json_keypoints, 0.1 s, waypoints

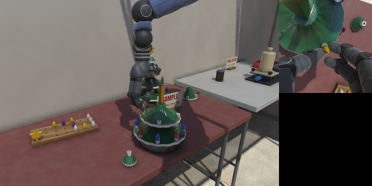R 565 -522 903, -5 19 -98, 43 89 15, 2, tips 0 -13 176, 15 15 178, -15 8 176. Base. Camera 337 239 1268, 28 -89 -37, -95 -30 0
{"arm": {"points": [571.0, -544.2, 1021.1, 560.2, -531.5, 901.8, 569.8, -512.0, 905.0], "thumb": [0.0, -12.9, 175.7], "index": [15.2, 15.0, 178.2], "middle": [-15.2, 8.2, 176.0]}, "base": [0.0, 0.0, 0.000]}

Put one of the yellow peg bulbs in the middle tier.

{"arm": {"points": [570.9, -544.2, 1017.2, 560.7, -530.6, 897.9, 569.3, -512.9, 900.9], "thumb": [0.0, -7.4, 173.3], "index": [15.2, 6.1, 175.2], "middle": [-15.2, 8.4, 176.1]}, "base": [0.0, 0.0, -0.001]}
